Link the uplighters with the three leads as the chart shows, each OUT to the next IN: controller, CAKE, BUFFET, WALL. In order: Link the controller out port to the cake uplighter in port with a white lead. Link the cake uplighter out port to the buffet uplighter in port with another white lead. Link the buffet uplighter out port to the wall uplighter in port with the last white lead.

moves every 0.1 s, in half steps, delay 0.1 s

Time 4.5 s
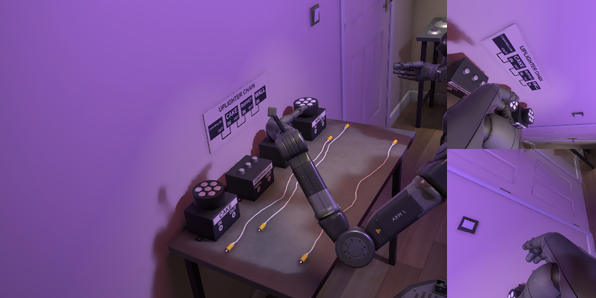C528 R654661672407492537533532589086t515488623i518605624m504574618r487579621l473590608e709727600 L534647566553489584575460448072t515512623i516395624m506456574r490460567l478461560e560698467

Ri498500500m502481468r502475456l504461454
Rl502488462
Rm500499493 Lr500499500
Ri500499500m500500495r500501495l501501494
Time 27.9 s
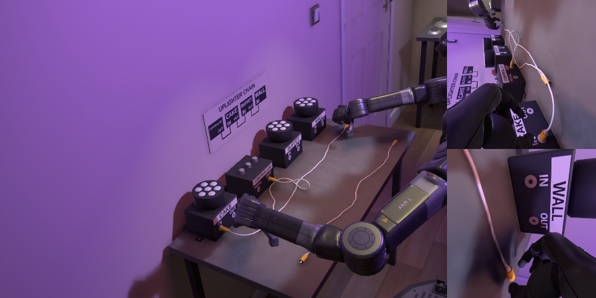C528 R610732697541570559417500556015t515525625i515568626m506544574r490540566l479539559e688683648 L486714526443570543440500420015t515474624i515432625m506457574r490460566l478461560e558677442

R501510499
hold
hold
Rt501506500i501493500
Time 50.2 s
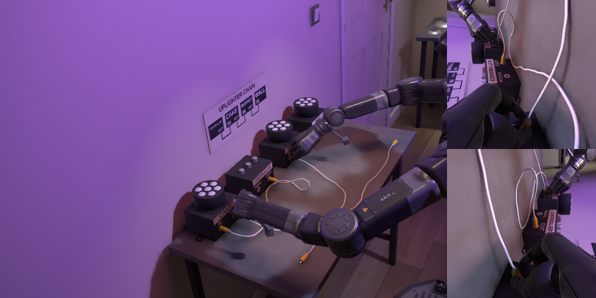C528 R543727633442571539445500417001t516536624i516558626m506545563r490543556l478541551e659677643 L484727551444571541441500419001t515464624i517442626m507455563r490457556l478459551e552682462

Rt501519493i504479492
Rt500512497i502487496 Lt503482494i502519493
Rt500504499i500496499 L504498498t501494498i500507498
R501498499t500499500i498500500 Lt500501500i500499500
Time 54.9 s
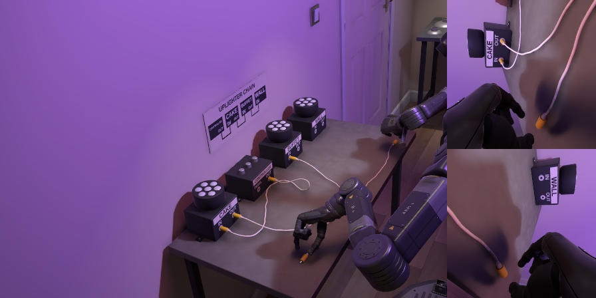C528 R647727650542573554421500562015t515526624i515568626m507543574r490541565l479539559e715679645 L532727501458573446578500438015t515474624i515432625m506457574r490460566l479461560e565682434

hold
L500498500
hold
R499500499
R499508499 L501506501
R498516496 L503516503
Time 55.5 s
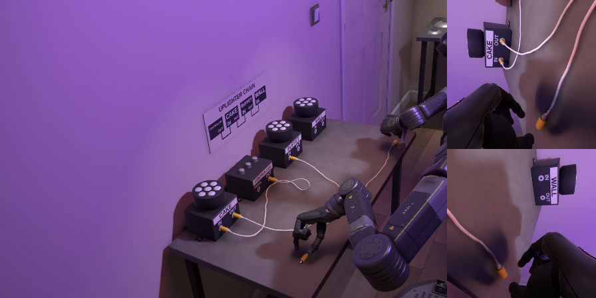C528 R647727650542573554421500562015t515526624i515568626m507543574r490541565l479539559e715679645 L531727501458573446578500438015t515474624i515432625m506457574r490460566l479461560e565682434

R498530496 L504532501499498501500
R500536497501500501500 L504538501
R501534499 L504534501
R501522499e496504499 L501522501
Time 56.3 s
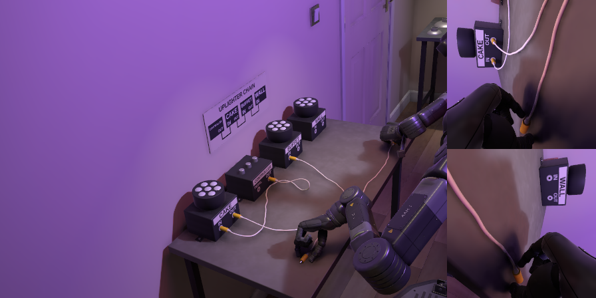C528 R646735649542573554421499562015t514526624i515568626m507543574r490541565l479539559e713682645 L532735502457572445579500439015t514474624i515432625m506457574r490460566l479461560e566686435

Lt501492499i501507499m500500498r500500497l500500498
Rt501505500i501494500 Lt501493499i501506499m500500497l501500497
R500502500 L500502500t501493498i501508498m500500497r500500497
Ri501493500 Lt501494499i501506499m500500497r500500497l501499497
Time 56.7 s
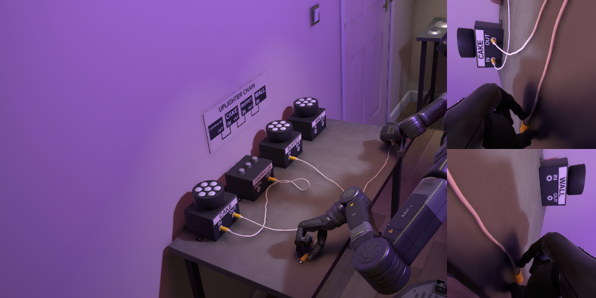C528 R646735649542573554421499562012t514527624i515567626m507543574r490541565l479539559e714682645 L532735502457572445579500439006t515468623i516436624m506457572r490460563l479461557e566686435

Rt501504500i501492499 Lt501495499i501506499m500500497r500500497
Rt501504500i501492499 Lt501495499i501506499m500500497l500500498
R501502499t500504500i501492499 Lt501495498i501507498m500500497r500500497l500500498
Rt501505500i501493500 Lt501494498m500500497l500500498
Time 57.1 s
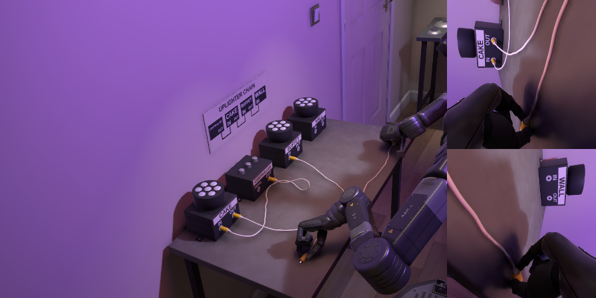C528 R646734649541573554421499562005t515532624i515561626m507543574r490541565l479539559e713682645 L532735502457572445579500438002t516465623i516439624m506457568r490460560l479460555e566686436

Rt500505500i501493500 Lt501493498i501509497m500500497r500499497l500499498
Rt501502499i501495498 Lt500493498m500500497l500499498
Rt501507497i502491496m500500498r500500499l500500499 Lm500499498
Rt502512496i503486494m500500497r500500497l501500497 Lr499499499l500499499
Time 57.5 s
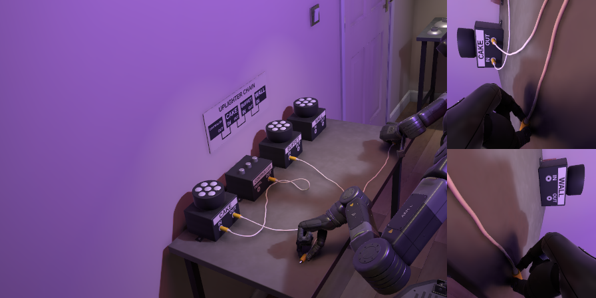C528 R646734649541573554421499562003t515533625i515559627m507543574r490541565l479539559e713682645 L532735502457572445579500438001t515464623i516440624m506457564r490459557l478459552e566686436

Rt501513496m500500497 Lm500499499l500499499
Ri502486495m500500497r500500497 Lm500499499r500499499
R501500499t501514495i502484494m500500497r500500497l501500498 L501498499t501491497i502511497r500498499
R501490499t502515495i503482493m500500497l500500498 L501488499t501489497i502512496
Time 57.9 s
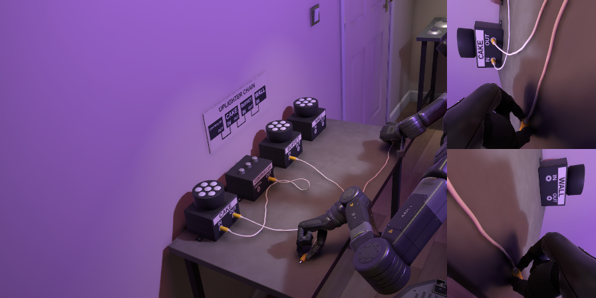C528 R646734649541573554421499562001t515535624i516558626m507544570r490541562l479539556e713682645 L532735502457572445579500438001t515464623i516440624m506455563r490458556l478458551e566686436

R501474499t502516495m500500497r500500497l500500498 L500474500
R494444503t502513496i503484495m500500497l500500498 L500444508t501493498i501507498
R485424508500496500500t501508498i502490497m500500497r499501497l500501498 L503424520500502500500t500497499i500503499
R469426512500484500500t500507498i501492498m500500497l500501498 L512426549500512500500
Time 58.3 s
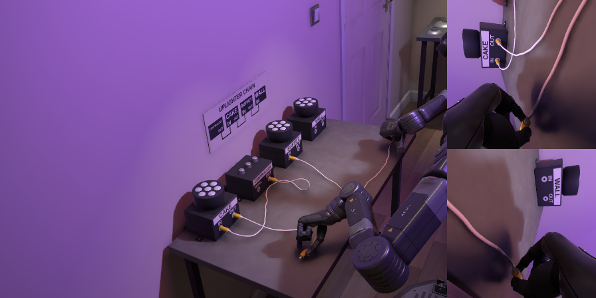C528 R646728649542573554421499561001t515534624i516558626m507544567r491540559l479539554e714681645 L532728503457572445579500438001t515464623i516440624m506455563r490457556l478458551e566685435

R458446518500470500500i501492497 L521446580500524500500m500500501e472514553
R451472520500460500500m500501498r500501499l500501499 L528472605500532500500i501505499e471528572
R451488523500456500500t501510497i501490496 L531486614500536500500e474532577
R454496520500456500500t502512496i502489496r500501499l500501499 L531496616500538500500e480534580
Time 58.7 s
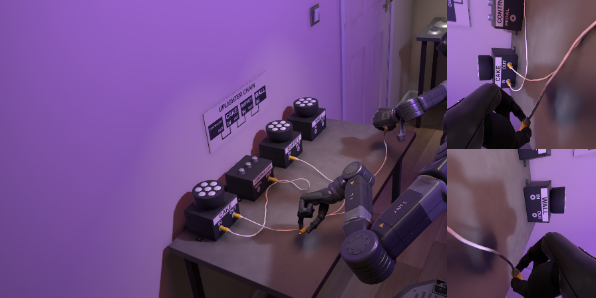C528 R637719653531573561411500545002t515534624i516558626m507544564r490542557l478541552e715675647 L536719518450572453568500427002t515465623i516440624m506455563r490457556l478458551e561686444

R454496520500456500500t502514496i502487496r500501499 L531498616500540500500e481530578
R453496519500456500500t502515495i503486495m500500499 L531498616500540500500e486524577
R453496519500456500500t502516494i503484493 L529498615501540501500t501495499e488520577
R454496520500456503500t502517494i503482493 L529496615503540500500t501493498i501507498e491514574
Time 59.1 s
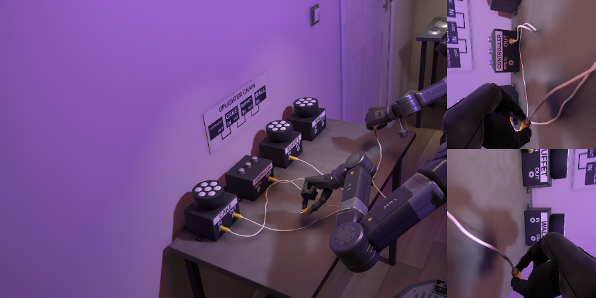C528 R628719657513573567402501518002t515534624i517558626m507545563r490543556l478542551e718671647 L542719541439572466548499412002t515465623i516440625m506455563r490457556l478458551e558692460

R454498520500456503500 L531498614501540499500t501491497i501509497e493510572
R454496520499456501500i501483493 L529496615500540500500t501490497i501510497e494504574
R454496520500456500500 L529498612500538500500t502488496i502512496m500500499e495502572
R455496521500456500500 L528498614501538501500t501487496i502513495e497500571
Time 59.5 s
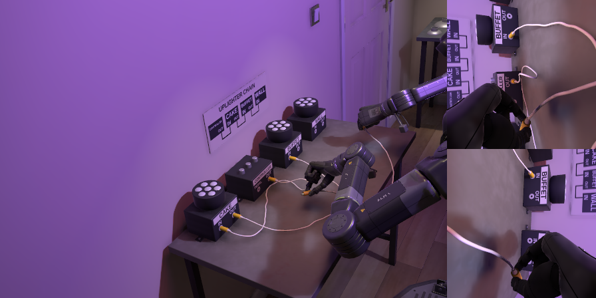C528 R618718661493573568400500490001t515535624i518557626m507545563r490543556l478542551e721667647 L547719563432572483524499403001t515464623i516440624m506455563r490457556l478458551e556695474

R455498521500456500500 L529498612501540499500e498496569
R453496521500456500500 L528496614501540499500t501487496i502514495e499492568
R454496520499456501500 L526496612501540499500e501490566
R454496520499456501500 L526496612503540500500e505488568
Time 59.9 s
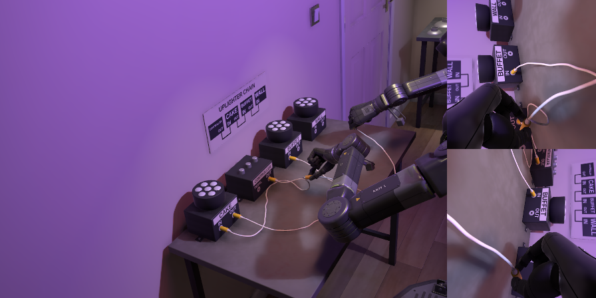C528 R609718666475573564407501463001t515535624i518557626m507545563r490543556l478542551e719666647 L553719586431572500499499400001t515464623i516441624m506455562r490457556l478458551e556694488

R453494521501456501500t504517494 L526498612503540500500e507484569
R453494521501458501500 L526496609501538499500
R453494521501458501500 L526498609501538499500
R453496521500458500500 L525496608501538499500
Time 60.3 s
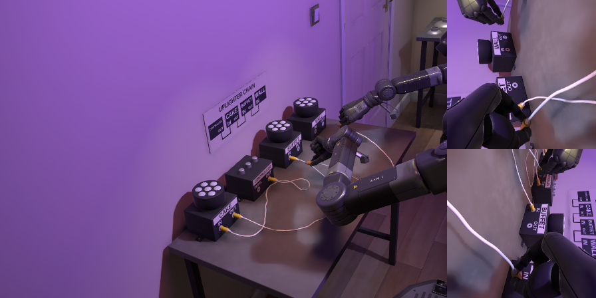C528 R599718670458573554421500439001t516534624i518557626m507545563r490543556l478542551e713665649 L558718608433572517474499403001t515464623i516441624m506455562r490457556l478458551e557691502

R451496520500458500500 L526496609503540500500
R447502524499464501500 L525496611503540500500
R444508527500474503500t502512496i500489496 L521498610501538499500
R451510526501486501500t502510497i499490497r500501499 L503502593501528499500
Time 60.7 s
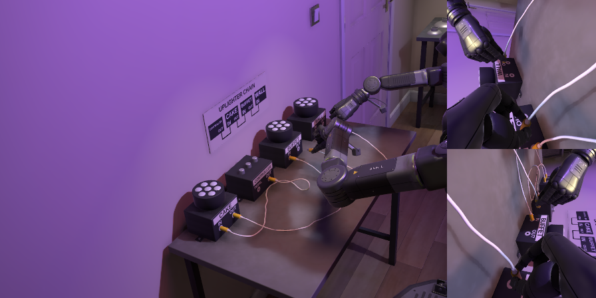C528 R591718674447573543437500423001t516534624i518557626m507545563r490543556l478542551e703669651 L563718627438572532453499412001t515464623i516441624m506455562r490457556l478458551e561686516

R467510518t502508498i499493498 L483510571501518499500
R483504509 L469512545
Rm500500501r500500501 L470510526501504501500
Rt500508498i501492497 L481506509
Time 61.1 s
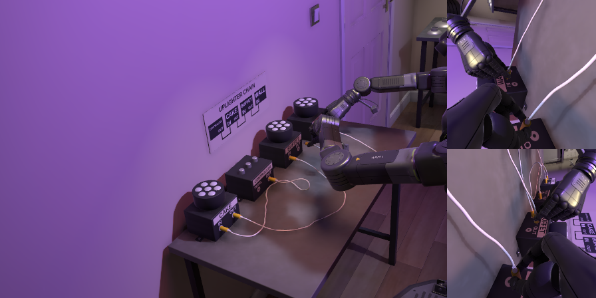C528 R583721678444573540442500419002t517534624i516558626m507545563r490543556l478542551e693674651 L561720644444572540441499419001t515464623i516441624m506455562r490457556l478458551e566681528

Lt501491497i501508497
Lt501495499i501504499
L500498497501500499500m500500501
hold
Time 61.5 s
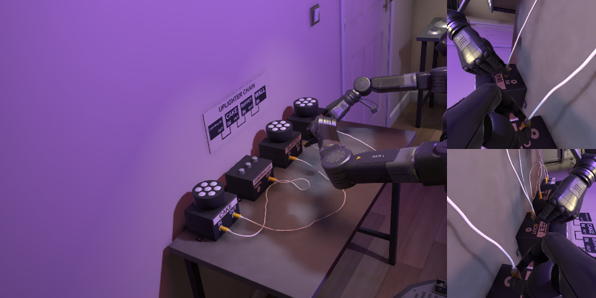C528 R583721678444573540441500419002t517534625i516558626m507545564r490543557l478542551e693674651 L559721645443572541441499419002t515464624i516440625m506455562r490457556l478458551e567680529

Li501506498
hold
hold
L501498496
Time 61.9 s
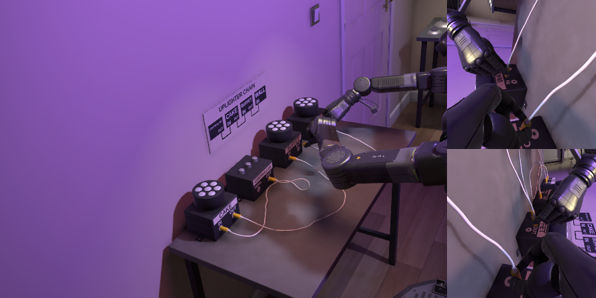C528 R583721678444573540441500419002t517534625i516558626m507545564r490543557l478542551e693674651 L559721645444572541441500419002t515465624i516440625m506455563r490457556l478458551e567680529

R500496497t499508498 L501498493
L501496493
hold
hold
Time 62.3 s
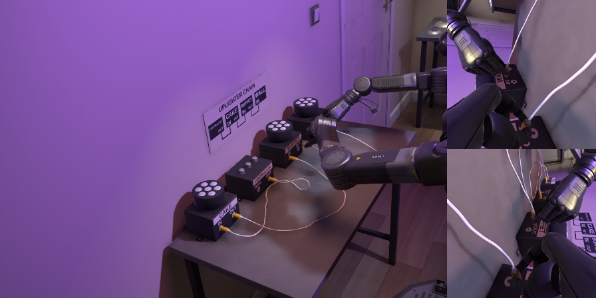C528 R583721678444573540441500419002t516534625i516558626m507545564r490543557l478542551e693674651 L559721644444572541441500419002t515465624i516440624m506455563r490457556l478458551e566680529

hold
R499508499499498499500e492498500 L500508500499498499500
R496518499 L497520503496496496500
R490530502497496497500 L492532506496496493500e513492521
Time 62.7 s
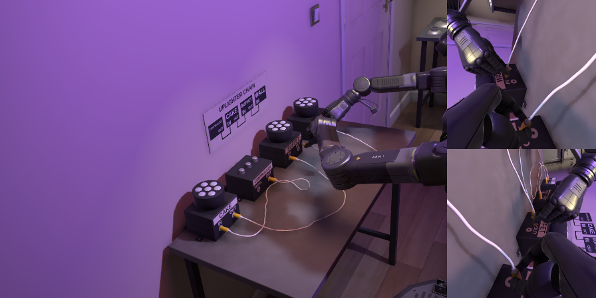C528 R583722679444573540442500419002t516534625i516558626m507545564r490543557l478542551e693673651 L559722645444572540441500419002t515465624i516440624m506455563r490457556l478458551e567680529

R486532503497496497500 L488532507496496493500e514484524
R483522506 L483518509e512482522
R485508508 L483506506
R488498507 L485498505
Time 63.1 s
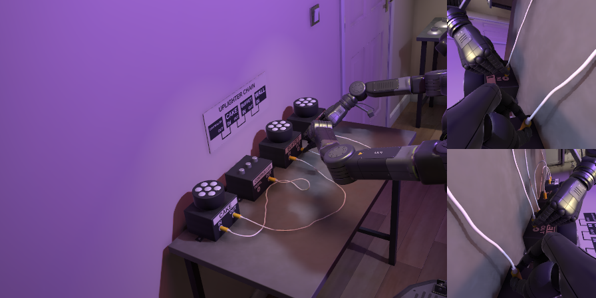C528 R580727680445575537444499417002t516534625i516558626m507545564r490543557l478542551e687676650 L557728647446576537443499418002t515465624i516440624m506455563r490457556l478458551e569679532

R487496505t499508497 L487496502
Rt499509497i502491498 Lt500492498
R494496503t499511496i502490497 Lt500491497i501507498
Rt499512496i502488496m500500499r500500499 Lt500489496i501509497
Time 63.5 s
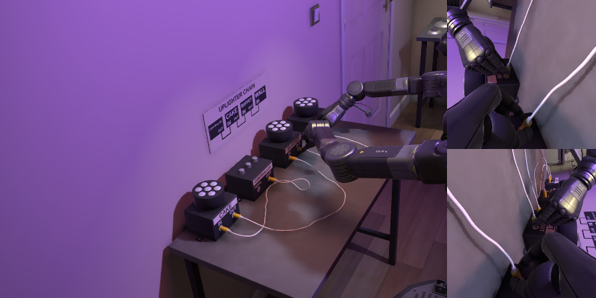C528 R579727681445575537444499417002t516534624i516558626m507545564r490543557l478542551e684676650 L555727647446576537443500418002t517464624i516440624m506455563r490457556l478458551e570678534

Rt499514495i502486494 Lt499488496i501511497
Rt499515495i502484494 Lt499487495i501513496
R496496502t500522491i504478490 L493498499t500480492i503520492
R494498503t500523491i504477490 L490500499t501479492i504521492
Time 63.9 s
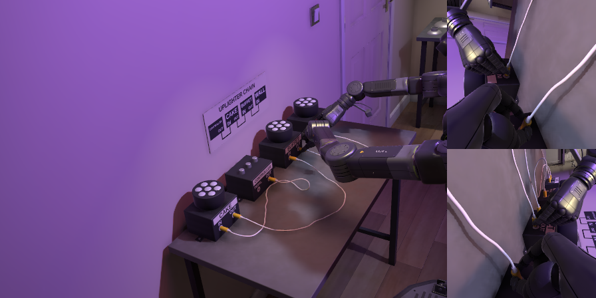C528 R579727681445575537444499417001t516535624i516558625m507545563r490543556l478542551e684676650 L555727647446576537443500418000t516463623i516440625m506455563r490457556l478458551e570678534

R492498506 L487500499500498500500t501479491i504521491
R489498509i504476490 L486500500
R486496509 L485500502m500499499
R485496510 L482500505
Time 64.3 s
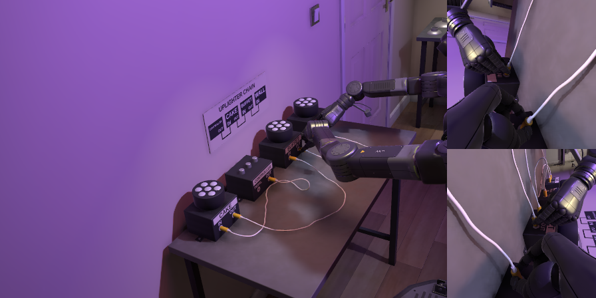C528 R579727681445575537444499417001t517535624i517557626m507545563r490543556l478542551e683677650 L554727648446576537443500418000t517463623i518441625m506455563r490457556l478458551e571678535

R485496510 L480500504
R486498509 L479498502
hold
R487498505 L486500503
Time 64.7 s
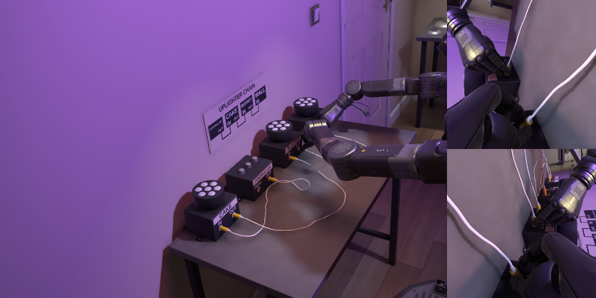C528 R578727682445575537444499417001t517535624i519557626m507545563r490543556l478542551e681677649 L554727648446576537443500418000t517463623i518441625m506454562r490457556l478458551e572678536

R490498502 L490502502
R494500500 L494502500
R500502500 L499504499
R503502497 L503504497
